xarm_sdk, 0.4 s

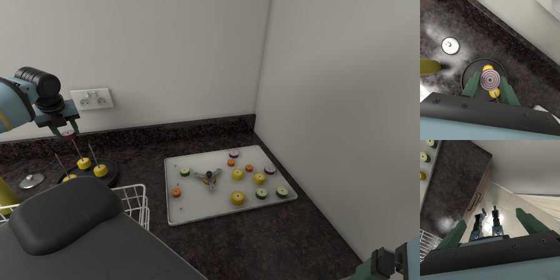R 264 -112 266, 15 0 -99, 0 -100 0, 110. L 251 787 204, 12 33 -94, 94 -33 0, 42. Base. Head 35 34. Camera 76 50 554, 68 47 -56, 57 -82 0
right.set_servo_cartesian([264.1, -111.8, 265.6, -180.0, -8.8, 0.0])
right.set_gripper_position(850)
left.set_servo_cartesian([250.5, 787.0, 204.2, 179.7, -20.6, 70.9])
left.set_gripper_position(327)
base.move(0.0, 0.0, 0.0)
head.move(34.9, 34.1)

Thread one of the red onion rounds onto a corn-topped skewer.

right.set_servo_cartesian([264.5, -111.4, 265.5, -180.0, -8.8, 0.0])
left.set_servo_cartesian([256.3, 801.3, 177.8, 179.7, -20.8, 70.9])
left.set_gripper_position(252)
base.move(0.1, 0.0, 0.0)
head.move(34.8, 34.1)
